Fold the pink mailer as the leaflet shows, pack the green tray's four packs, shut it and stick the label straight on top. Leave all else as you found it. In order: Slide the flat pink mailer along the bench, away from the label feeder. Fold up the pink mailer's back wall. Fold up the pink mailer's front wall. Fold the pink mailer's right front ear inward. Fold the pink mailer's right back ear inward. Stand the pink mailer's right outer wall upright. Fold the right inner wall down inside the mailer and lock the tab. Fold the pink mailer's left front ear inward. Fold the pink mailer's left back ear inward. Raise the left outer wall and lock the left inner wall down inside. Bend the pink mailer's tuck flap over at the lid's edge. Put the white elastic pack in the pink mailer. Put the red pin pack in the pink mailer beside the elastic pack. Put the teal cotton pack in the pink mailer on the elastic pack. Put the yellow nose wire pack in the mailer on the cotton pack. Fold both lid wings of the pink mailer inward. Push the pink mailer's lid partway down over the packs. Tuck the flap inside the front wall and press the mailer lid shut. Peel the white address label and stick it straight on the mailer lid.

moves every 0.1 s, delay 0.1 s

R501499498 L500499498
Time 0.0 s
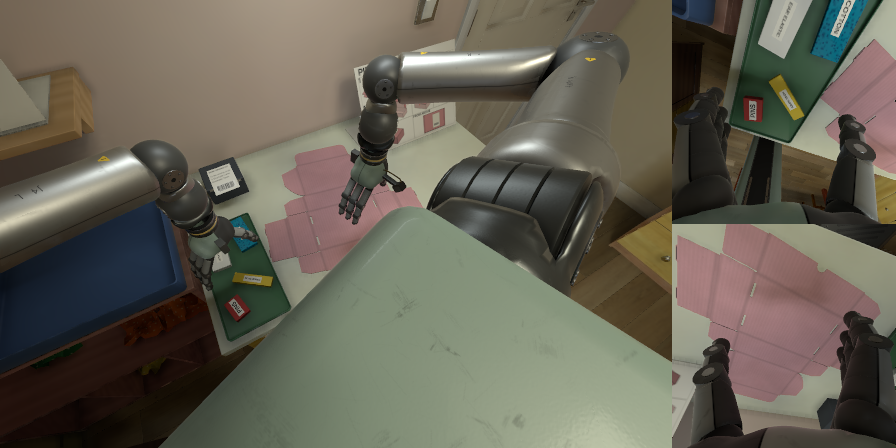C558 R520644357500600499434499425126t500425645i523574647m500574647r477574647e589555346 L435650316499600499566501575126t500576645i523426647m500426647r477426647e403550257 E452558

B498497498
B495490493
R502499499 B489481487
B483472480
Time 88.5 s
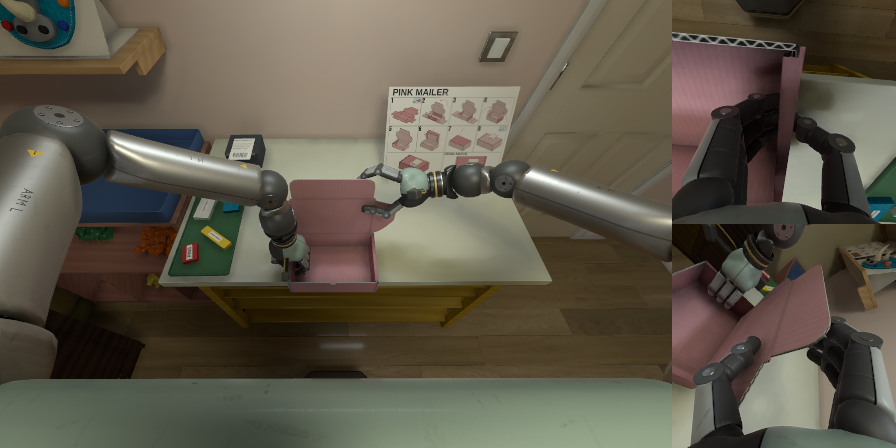C555 R516626356405530510479417552055t500463645i523537647m500536646r477535647e625576287 L469676334501600502400501499003t500511642i523490644m500490645r477490645e412558316 E500555

R500504505518500500500t500499500i500499500e502500497
R501508507519500500500
R501512509519500499500i500496499
R501517510519500499500t500496500i500494499
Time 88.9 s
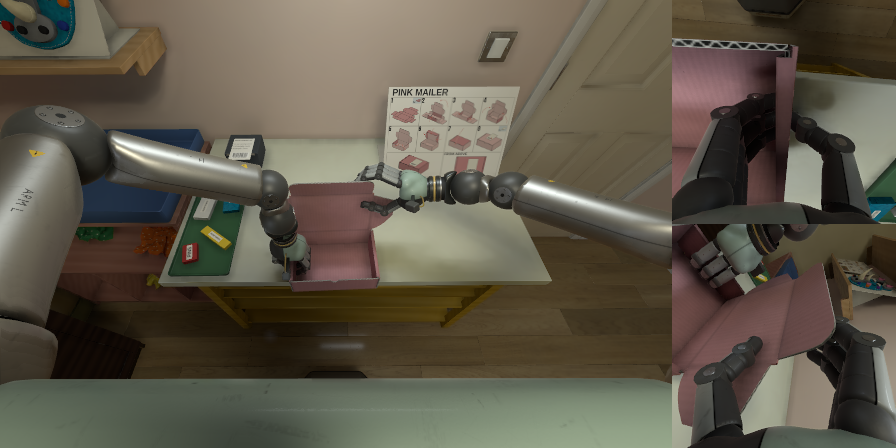C555 R516627359405525517480406527051t500467644i523541647m500536646r477535647e625577286 L469676334502600502400502499003t500511642i523489645m500490645r477491645e412558317 E500555

R501522508519500499500i500492499
R501527504515501499500t500492501i500490499
R501531500509501499500t500489502i500489499
R501532497501500499500t500486503i500488499
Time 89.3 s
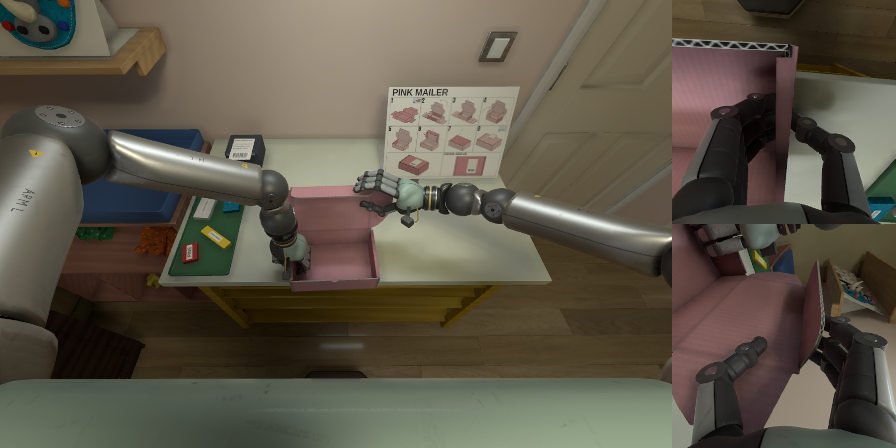C555 R516635361405520522481402508049t500471643i523540647m500538647r477536647e623583286 L469676334502600502400502499003t500511642i523489645m500490645r477491645e412558317 E500555

R501530495494500499500t500484503
R500525496494500498500t500481503i500490499m500495500
R499518497t500481502i500492498m500492499r500486499
Rt500494501i500495499m500498500r500497500
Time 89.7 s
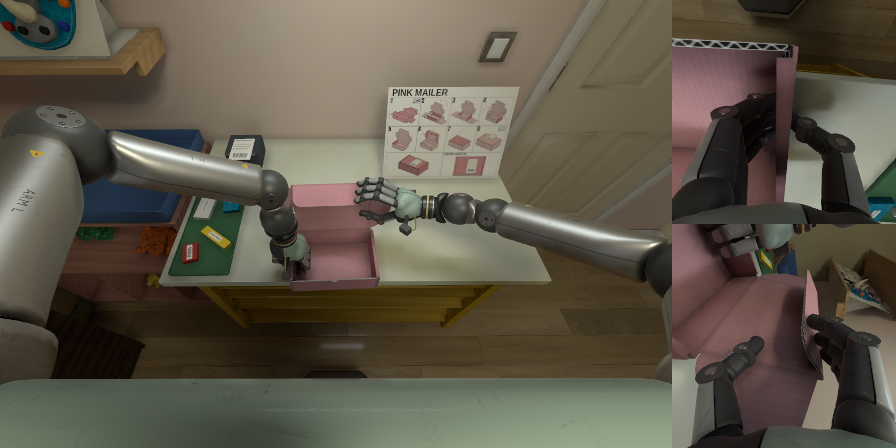C555 R516641360404521521482403513060t500464645i523531646m500541647r477551647e622585286 L469676334502600502400502499003t500511642i523489645m500490645r477491645e412558317 E500555

R500508499t500506499i500499500m500499500r500497500
R500496501503500498500t500514498i500498501m500496500r500494501
R500482504507500499500t500518496i500495499m500492499r500489501
R503472503503500499500t500513497i500495499
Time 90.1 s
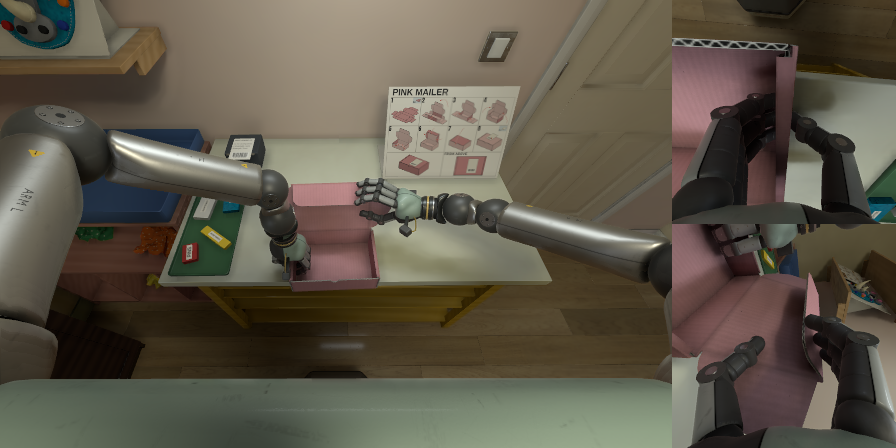C555 R516638360405521522480402508047t500474644i523531646m500538647r477547647e623584285 L469676334502600501400502499003t500511642i523489645m500490645r477491645e412558316 E500555

R507471501495500499500t500489501i500506500m500497500r500489499e510481498
R513479497489500500500i500508501r500492500e510482496
R520486494486500501500t500484503i500508501r500494500
R529492494488500500500t500489501i500503500
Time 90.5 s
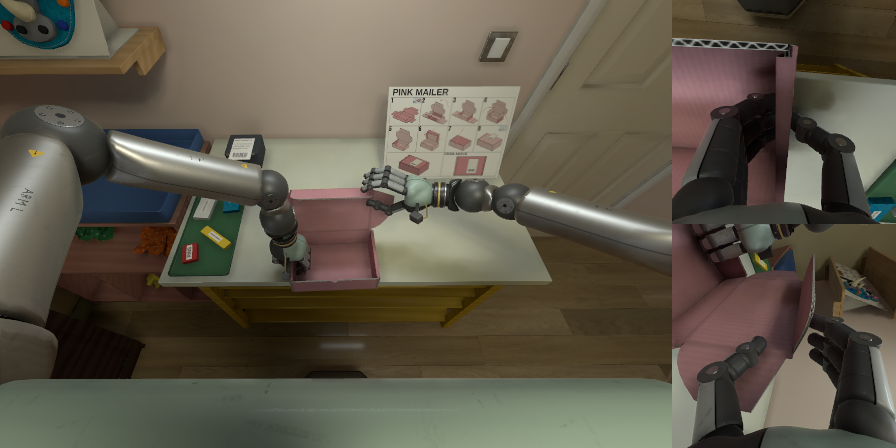C555 R522629359405524519480404521052t500466645i523536647m500536646r477537647e628577282 L469676334502600501400502499003t500511642i523489645m500490645r477491645e412558316 E500555

R535495495491500500500t500492500i500499500
R539498496494500500500t500498500
R539499497497499500500t500501500i500499500
R524500498499499500500
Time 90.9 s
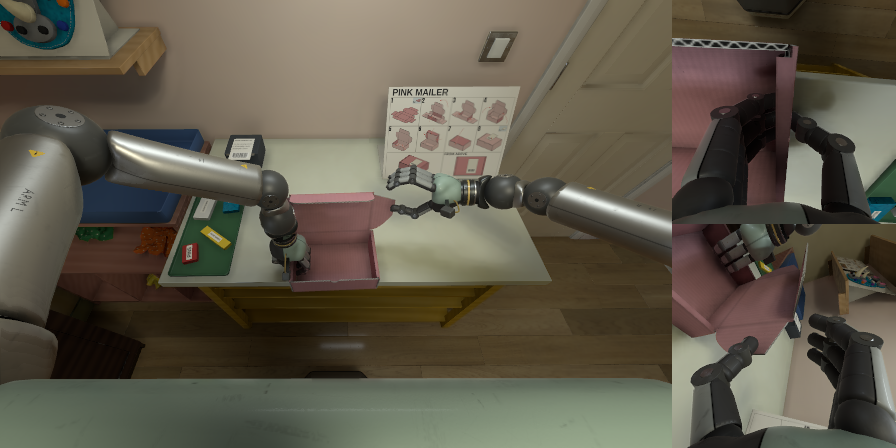C555 R539627357405526517480407530057t500460645i523536647m500536646r477536647e633572276 L469676334502600501400502499003t500511642i523489645m500490645r477491645e412558316 E500555

R507500499t500502500
hold
hold
hold
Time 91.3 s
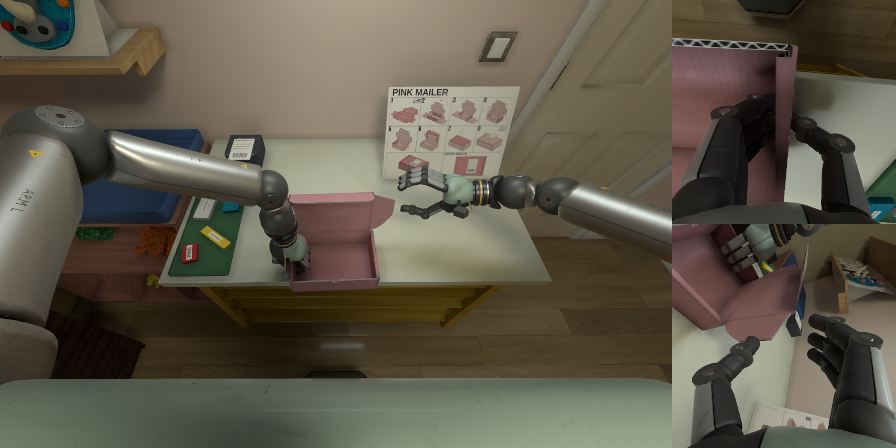C555 R541628357405526516480407530056t500462645i523536647m500536646r477536647e634572275 L469676334502600501400502499003t500511642i523489645m500490645r477491645e412558316 E500555

R499503503509493495500t500502500i500498500m500499500r500498500 L495509500499499499500
R500506506519485491500t500503500 L495507503499498498500
R499505507522482489500t500510498i500495499m500495499r500495499 L494504506499498497500
R499505506522483489500t500503500i500497500m500497500r500497500 L493502507499498497500
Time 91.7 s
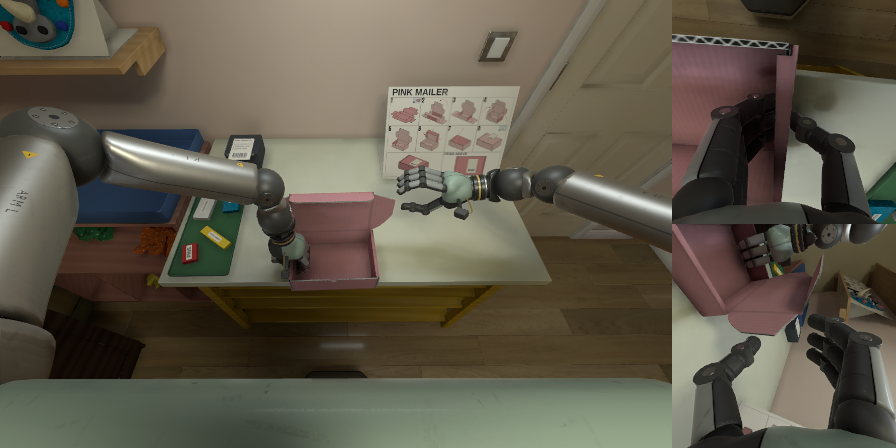C555 R541630358406533506467406504051t500465645i523534646m500534646r477534647e630569282 L468675335505600500400505497004t500511642i523489645m500489645r477490645e409558315 E500555

R499505505523483489500i500499500m500499500r500499500e487481525 L488502512500499498500
R499505503522482488500t500505500i500497500m500497500r500496500e485479526 L484502516
R499504504523482488500t500502500m500498500r500497500e484478523 L481502519500500500500
R499505505522483489500t500504500i500498500r500498500 L481502520
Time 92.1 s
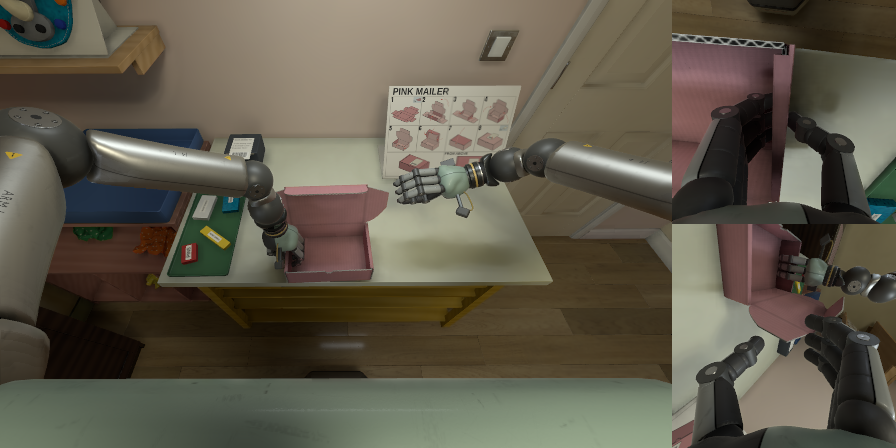C555 R542633360412548496457418463044t500469645i523531646m500531646r477530647e625560291 L464675341507600500400507497004t500511642i523489645m500489646r477489646e406557313 E500555

R500506504522483489500t500510498i500495499m500495499r500495499 L480502520500501500500
R499506504522483488500t500502500i500498500m500498500r500497500 L480502520
R498506504523482488500i500500501m500500501r500499500 L480502520500501501500
R499506504523482489500t500503500i500498500m500498500r500498500 L481502520
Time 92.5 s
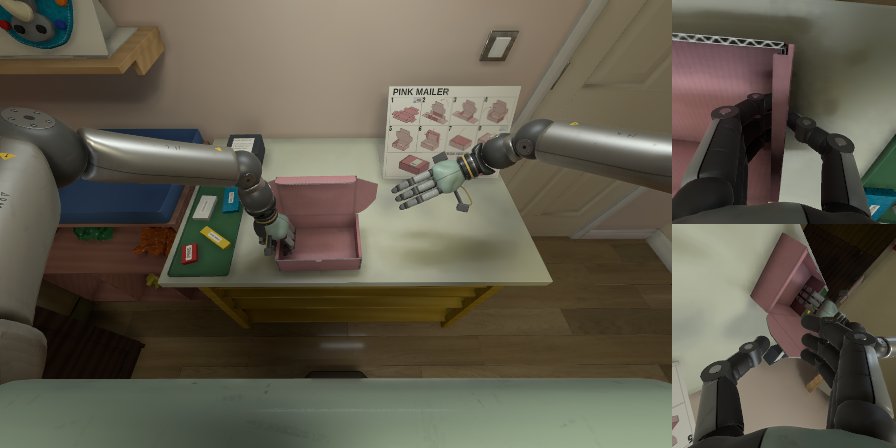C555 R542636362423564493460444427038t500473644i523528646m500529646r477527646e619552297 L456675351508600500400508498004t500511642i523489645m500489646r477489646e405557313 E500555

R500506504522483489500t500500501i500499500m500499500r500499500 L485502515
R499506504522483489500t500502500i500496500m500496500r500496500 L489502509t500487494i500507497m500508497r500508497
R499505503522483489500i500496500m500496500e494492505 L493502503t500495498i500502499m500503499r500503499
R499505503523483489500t500503500i500496500m500496500r500496500e497497503 L495502500t500501500i500499500m500499500r500499500e503500502
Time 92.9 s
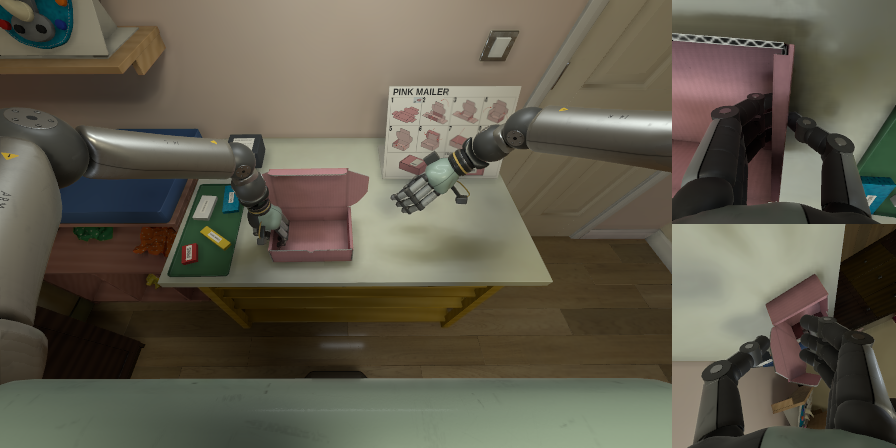C555 R543639364435576498477479405034t500474645i523525646m500526646r477524646e616545299 L452675356508600500400508499004t500511642i523488645m500489646r477489646e406557313 E500555

R500506503523483489500i500496500m500496500e497496502
R500505503521484489500t500504499i500499500m500499500e499500501 Lt500501500i500499500m500499500r500499500
R499504501512490493500t500509497i500496499m500496499r500496499e501503501 Lm500499500r500499500
Rt500500501i500499500m500498500r500499500e499503502 Lt500503500i500497500m500497500r500497500
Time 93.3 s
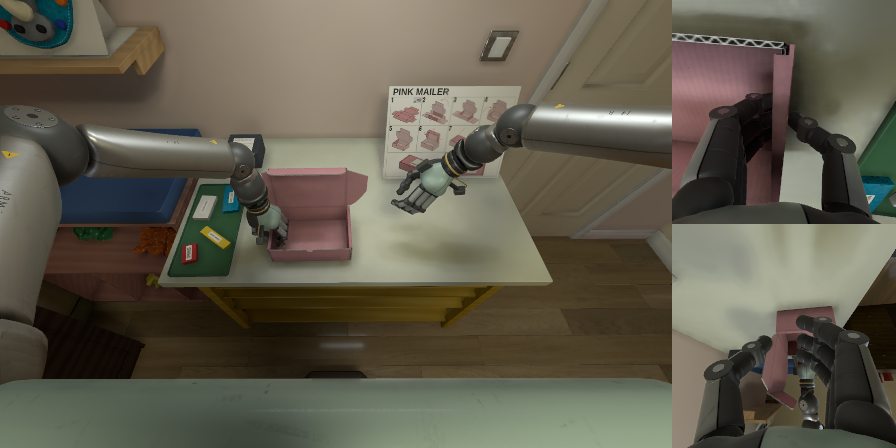C555 R543642366446583508498508400026t500479644i523522646m500523646r477521646e617545299 L452675356507600500400507498008t500512643i523487646m500487646r477487646e406557313 E500555

R499499499t500502500i500498500r500499500 Lt500509501i500492500m500491500r500491500
R500499499500500500500t500496502i500500501m500500501r500501501 Lt500513501i500490500m500489500r500489500
Lt500510502i500492501
L500496498500501500500m500496501
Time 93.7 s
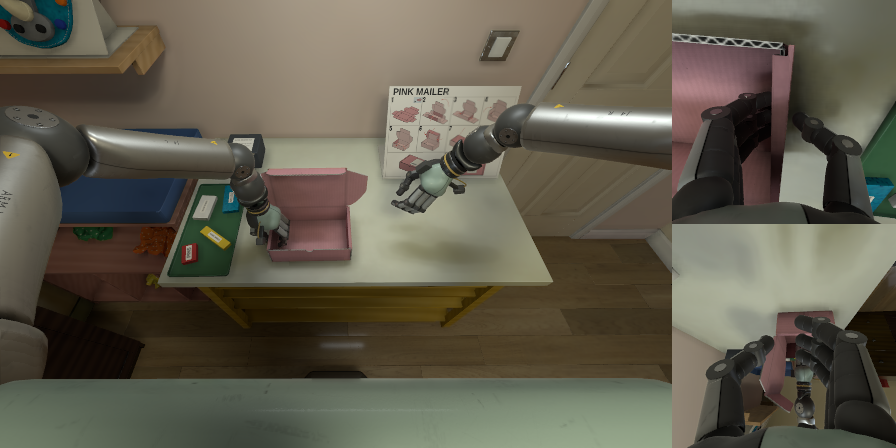C555 R543642366446584508498509400025t500478645i523521647m500521647r477521647e617545299 L452676355507600500400507498028t500522644i523478646m500477646r477477646e406557313 E500555

R499499498t500499500 L500480494t500503501
L500464491i500499500
L498457489t500502500
L495458489t500503500i500498500m500498500r500499500e486474492
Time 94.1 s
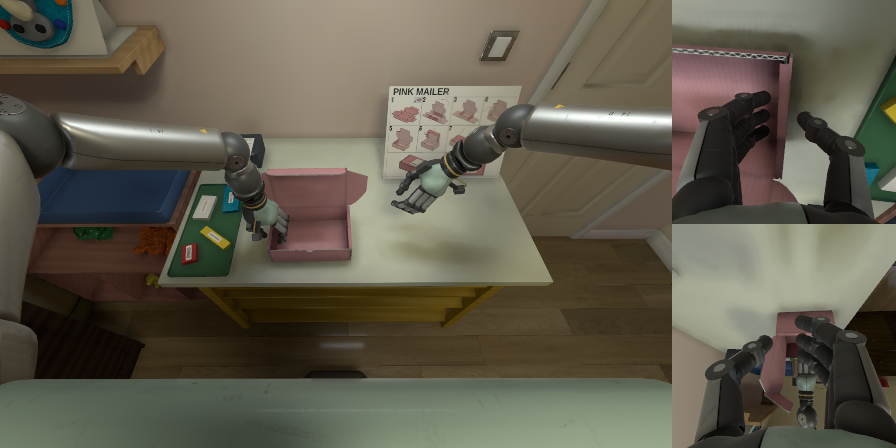C555 R543642366446584508498509400026t500477645i523521647m500521647r477521647e617545299 L452663352507600500400507499032t500525645i523476646m500476647r477476646e401549310 E500555

L481470494500499501500t500504500i500497500m500497499r500497500e487479491
L467483500t500502500i500498500m500498499r500498500
L458492503499499501500t500504500i500496500m500496500r500496500
L457495504499499501500t500502500i500498500m500498500r500498500
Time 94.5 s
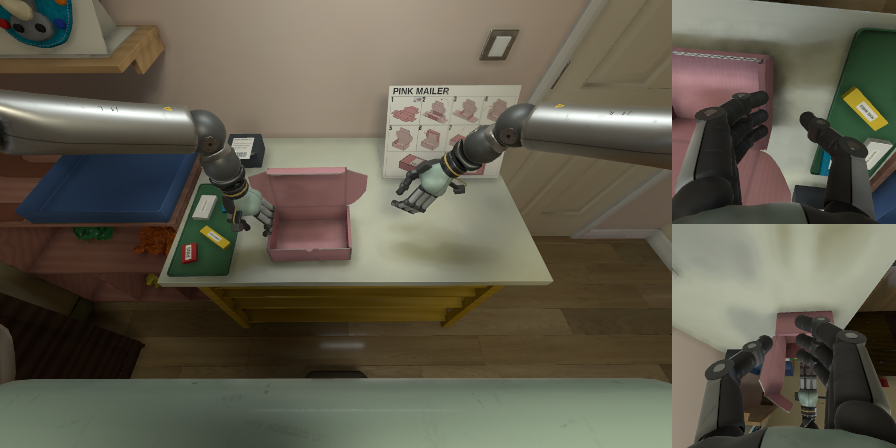C555 R543641366446584508498509400026t500477645i523521647m500521647r477521647e617545299 L440653352506600500400506498037t500528645i523473646m500473646r477473646e392542305 E500555

L457497504500500502500t500505500i500495500m500495500r500495500e482504488
L458496504500500502500t500502500i500498500m500498500r500498500e483505488
L458496504500499502500t500505500i500495500m500495500r500496500
L458496504500499502500t500502500i500498500m500498500r500498500
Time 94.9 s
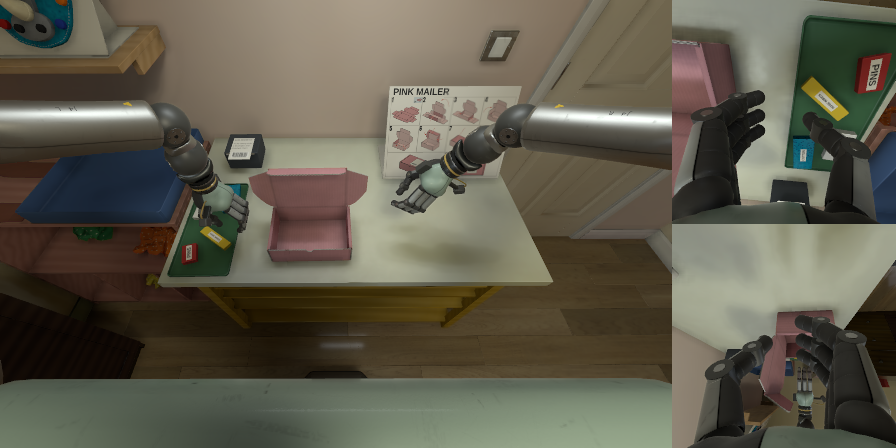C555 R543642366446584508498509400026t500477645i523521647m500521647r477521647e617545299 L421652354504600500400504497045t500532645i523469647m500469646r477469646e385543299 E500555

L459496504500499502500t500505500i500495500m500495500r500495500e489505491
L458496504500499502500t500502500i500498500m500498500r500498500e489507491
L458496504500499502500t500505500i500496500m500496500r500496500e491503492
L462496503t500507500i500493500m500493500r500493500e495500495
